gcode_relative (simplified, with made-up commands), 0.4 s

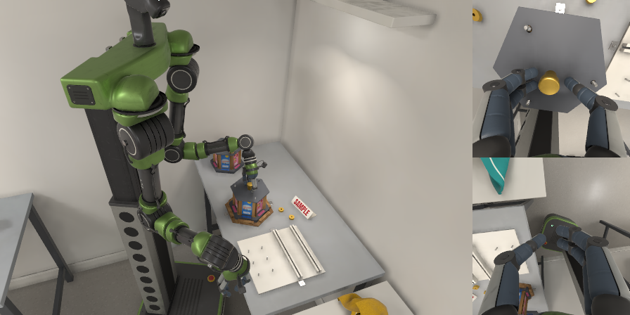R 341 -369 1057, -10 -4 -99, -90 -42 11, 16, tips 0 -17 145, 12 16 146, -12 16 147. L 367 197 1013, -1 6 -100, 45 -89 -6, 41, tips 0 29 145, 12 -29 146, -12 -29 147. Base. Camera 400 -908 2020, -7 80 -60, 100 10 1

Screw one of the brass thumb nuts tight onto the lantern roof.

T1 G91 G1 X0.0 Y0.0 Z0.0 A0.0 B0.0 C0.0 S16.1
T2 G91 G1 X11.4 Y0.8 Z38.0 A-0.2 B0.0 C-0.3 S35.8
T2 M100 (thumb) 0.0 -5.7 -1.0
T2 M100 (index) 0.0 4.1 -0.4
T2 M100 (middle) 0.0 4.4 -1.6
